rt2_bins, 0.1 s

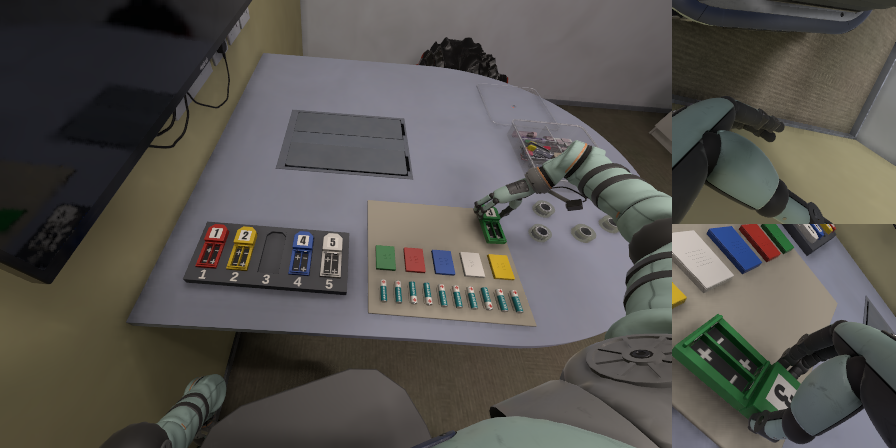R 430 -563 789, 0 0 -100, 32 95 0, 40, tips 13 13 104, 18 66 105, 3 66 105. L 109 304 469, -79 60 -5, 8 19 98, 81, tips 13 10 103, 18 -89 104, 3 -90 105. Base. Head -17 46. Camera 151 -26 1326, 54 -20 -81, -29 -96 5

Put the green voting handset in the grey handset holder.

0 128 132 138 128 128 128 176 128 128 128 128 128 128 128 128 128 128 128 128 128 128 128 0 128 128 128 128 128 128 128 128 128 128 128 128 128 128
